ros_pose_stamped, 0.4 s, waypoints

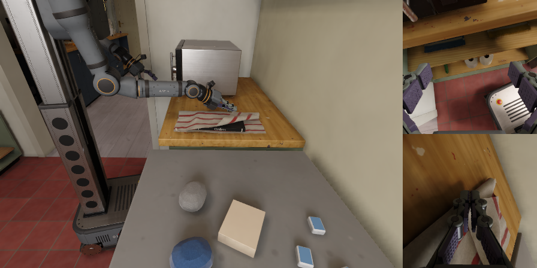R 648 -168 894, 88 1 -47, 39 -58 72, 1. L 296 226 916, 69 -25 -68, -40 -91 -7, 106. Camera 282 -965 1273, 22 83 -52, 97 -24 3
right_pose: {position: {x: 0.6482, y: -0.1675, z: 0.8945}, orientation: {x: 0.760, y: 0.397, z: 0.460, w: 0.231}}
right_gripper: {position: 0.0011}
left_pose: {position: {x: 0.2960, y: 0.2262, z: 0.9156}, orientation: {x: 0.894, y: -0.201, z: 0.397, w: 0.052}}
left_gripper: {position: 0.1060}

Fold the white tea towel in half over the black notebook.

right_pose: {position: {x: 0.6556, y: -0.1875, z: 0.9273}, orientation: {x: 0.795, y: 0.362, z: 0.459, w: 0.164}}
right_gripper: {position: 0.0000}
left_pose: {position: {x: 0.2961, y: 0.2263, z: 0.9156}, orientation: {x: 0.894, y: -0.202, z: 0.397, w: 0.052}}
